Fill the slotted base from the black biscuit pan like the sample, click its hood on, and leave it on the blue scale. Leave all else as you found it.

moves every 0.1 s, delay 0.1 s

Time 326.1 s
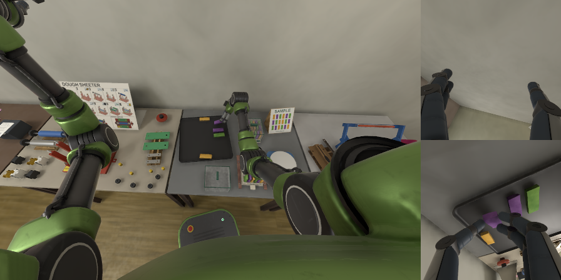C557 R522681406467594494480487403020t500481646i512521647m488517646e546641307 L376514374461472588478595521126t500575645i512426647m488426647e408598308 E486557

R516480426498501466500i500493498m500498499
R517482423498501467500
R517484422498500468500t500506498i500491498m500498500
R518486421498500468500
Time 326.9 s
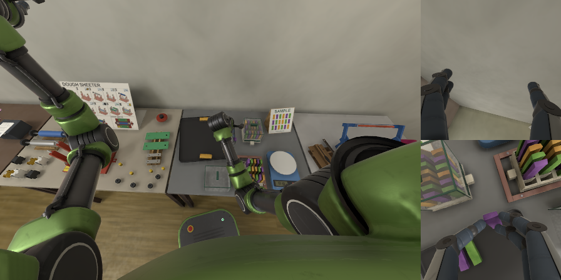C557 R535670358540591492474503403018t500483645i512521647m488513645e542655274 L376514375461472588478595521126t500575645i512426647m488426647e408598308 E486557

R518496425498500468500
R517499432498500473500
R515502441498500480500
R512505454
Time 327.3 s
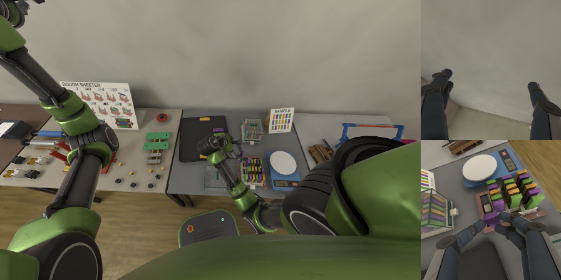C557 R543664335569572492477511403018t500483645i512521647m488513645e553654259 L378511376461472587478595521126t500575645i512426647m488426647e410594309 E486557

R509508468499501494500t500505499
R506508480t500504499i500492497m500501500
Rt500502500i500494498m500503501
R501503495499500500500t500502500i500495499
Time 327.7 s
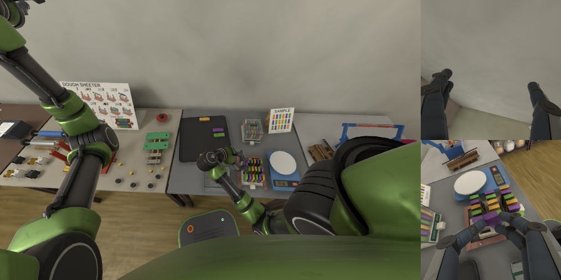C557 R546666323576564491478513403018t500482645i512521647m488513645e560654252 L378511376461472587478595521126t500575645i512426647m488426647e410594309 E486557

hold
Rt500503499
hold
hold
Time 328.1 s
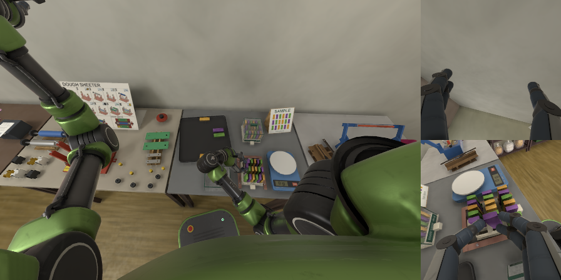C557 R546667321576564491478512403020t500481646i512521647m488516646e561654251 L378511376461472587478595521126t500575645i512426647m488426647e410594309 E486557

hold
hold
R501500500
hold
R501500500
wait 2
R501500500
R501501501
